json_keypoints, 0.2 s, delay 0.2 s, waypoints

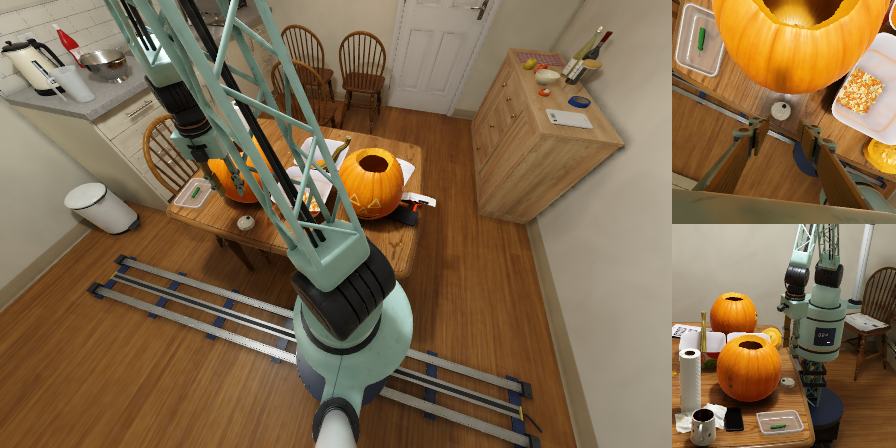R 532 -296 213, -1 0 -100, -95 -32 1, 56. Base. Camera 1 141 808, 16 -55 -82, -96 -29 0
{"arm": {"points": [532.8, -295.7, 333.3, 567.5, -283.4, 212.9, 495.9, -308.0, 213.6]}, "base": [0.0, 0.0, 0.000]}

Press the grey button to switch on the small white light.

{"arm": {"points": [531.6, -289.0, 256.0, 569.7, -287.1, 136.0, 493.9, -289.8, 135.9]}}
